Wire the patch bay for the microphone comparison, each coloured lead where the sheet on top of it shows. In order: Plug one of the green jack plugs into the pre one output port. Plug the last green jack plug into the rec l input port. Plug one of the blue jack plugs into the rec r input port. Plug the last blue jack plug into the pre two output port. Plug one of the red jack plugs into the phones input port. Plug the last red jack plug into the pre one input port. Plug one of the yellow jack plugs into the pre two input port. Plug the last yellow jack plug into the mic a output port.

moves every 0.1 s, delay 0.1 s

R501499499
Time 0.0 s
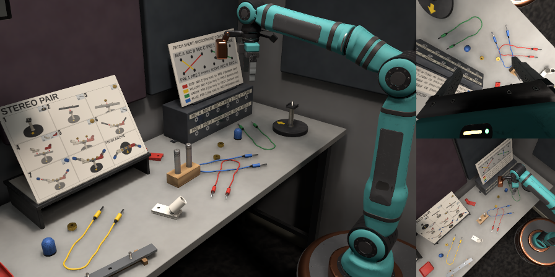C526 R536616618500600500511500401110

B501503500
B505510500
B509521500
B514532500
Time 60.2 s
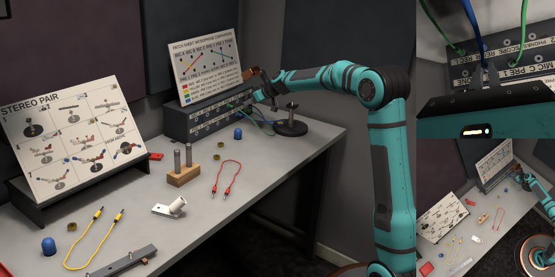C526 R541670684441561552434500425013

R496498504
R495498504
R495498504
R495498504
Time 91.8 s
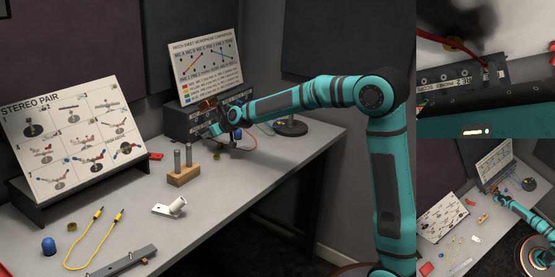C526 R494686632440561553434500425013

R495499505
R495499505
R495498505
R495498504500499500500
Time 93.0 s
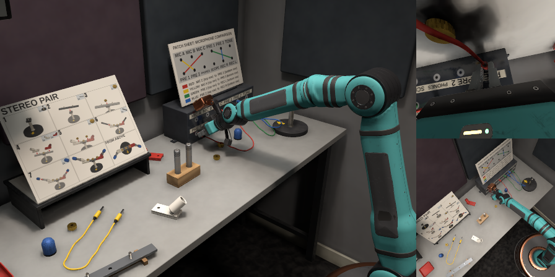C526 R489686637440561552434500425013

R493498506
R494498505
hold
R496498503
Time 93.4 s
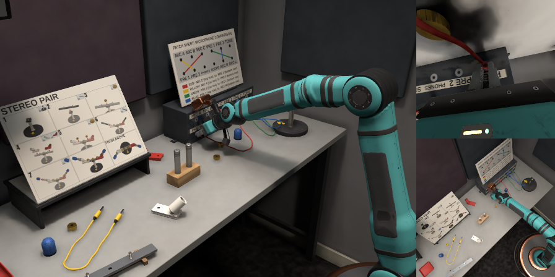C526 R488686637441562552434500425013

R498499501
R500499500
R501499498
hold
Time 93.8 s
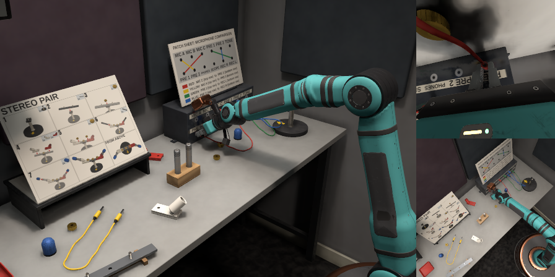C526 R488686637440561552434500425013

hold
R501498499500500500500
R502498498
hold
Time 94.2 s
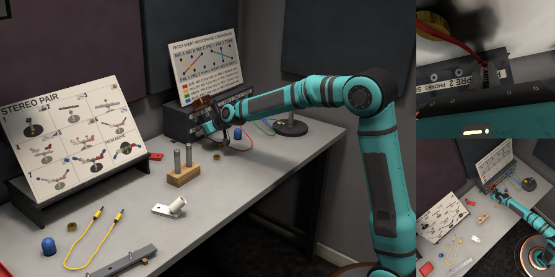C526 R488686637440561552434500425013

hold
R501498499
R500498500500500500519
hold
hold
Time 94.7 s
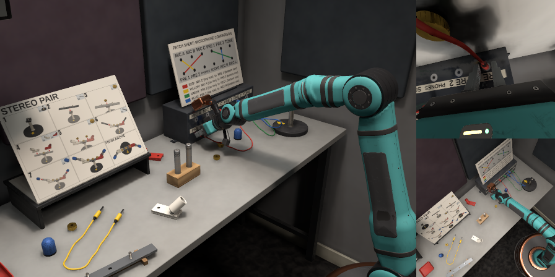C526 R488686637440561552434500425032

hold
R502498499
R505494496
R509489492
R516478486
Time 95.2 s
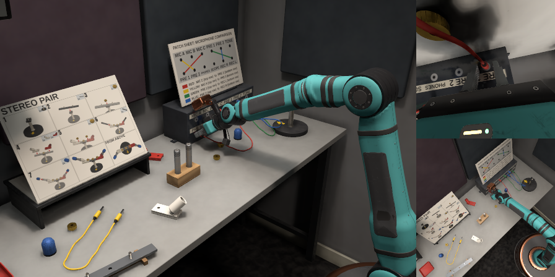C526 R489685637440561552434500425032

R521468481
R523453479
R523442479
R527438475501500501500
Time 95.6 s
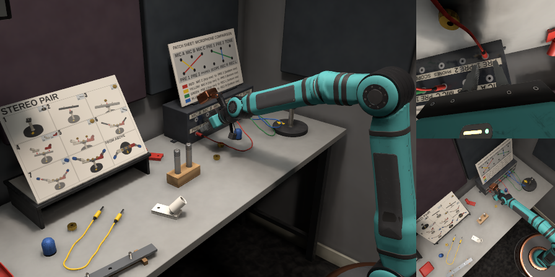C526 R496672631440561552434500425032

R533441470
R540449463502500502500
R545458459
R546469458
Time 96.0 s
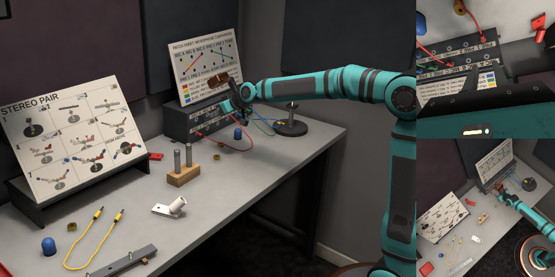C526 R508655620439559553434500425032

R542477461501500501500
R533485470
R523491479
R513495489
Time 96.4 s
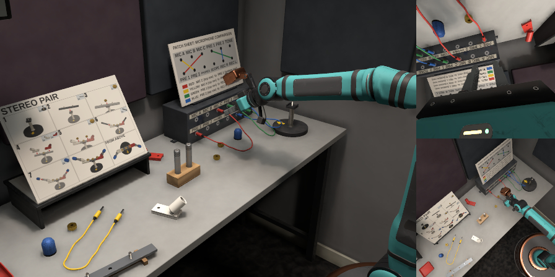C526 R519649609439557554434500425032

hold
R503498498
hold
hold
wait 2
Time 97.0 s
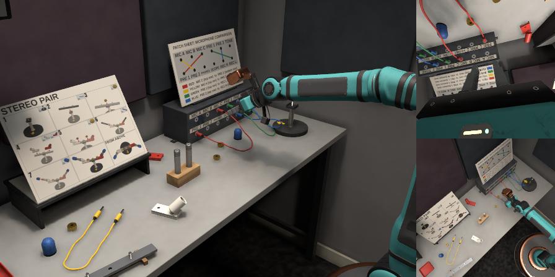C526 R521649608439558554434500425032

B506503500
B515509500
B527515500
B537520500
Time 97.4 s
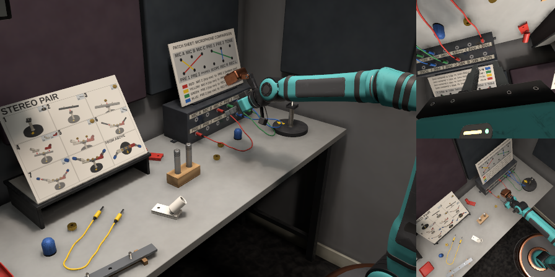C526 R516649604439558554434500425032

B545525500
B551529500
B556532501
B558533501
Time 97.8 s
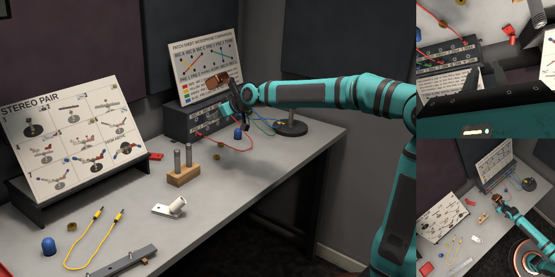C526 R496649590439558554434500425032

B558532500
B555530500
B550528500
B543525501
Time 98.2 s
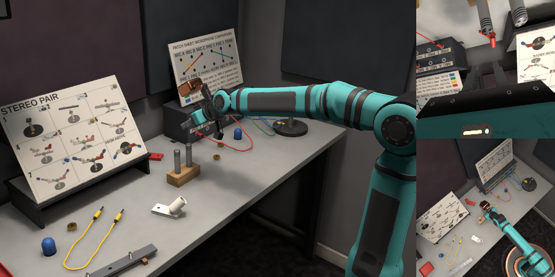C526 R474649575439558554434500425032

B535520501
B525514500
B513507500
hold
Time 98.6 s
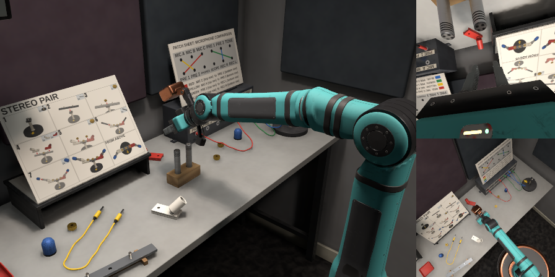C526 R463649567439558554434500425032

hold
hold
hold
hold
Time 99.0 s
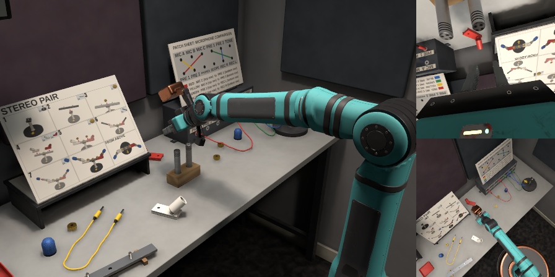C526 R464649567439558554434500425032

hold
R500494497500501500500
R498487494500502500500
R495475489500505500500
R492464484500507500500
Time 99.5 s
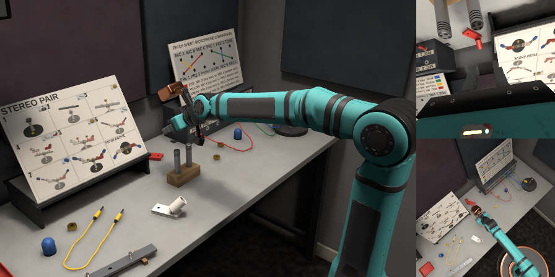C526 R463647566439558554433500425032

R488451478500510500500
R485440473501512500500
R483434468501514501500
R481432464501516501500
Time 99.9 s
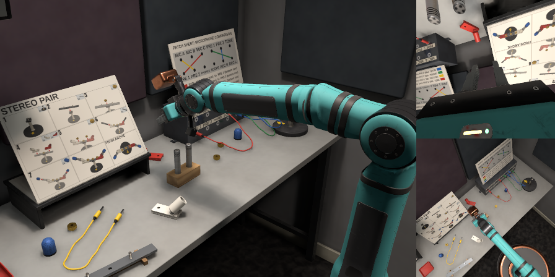C526 R459631559446558561425501433032

R478435460500518501500
R475441455500521500500
R471452448500523500500
R468466442501526500500
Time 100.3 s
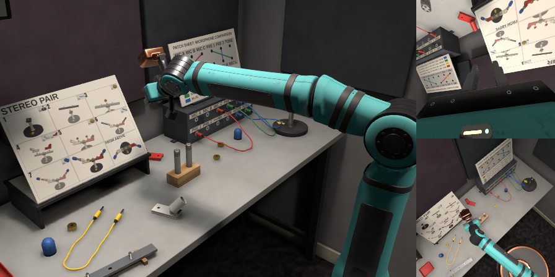C526 R451611545460558571413500450032

R467486439501527501500
R467506439501527501500
R470528444500524500500
R474544451500521500500
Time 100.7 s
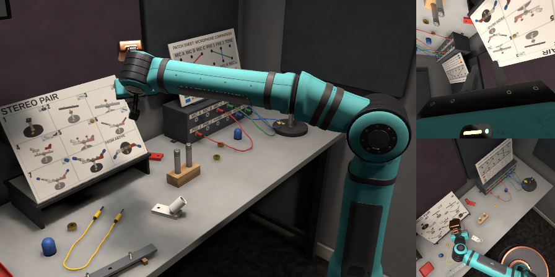C526 R441606526482557580402500478032

R480556460499517499500
R484563468499514499500
R488567474499511499500
R490569478499509500500
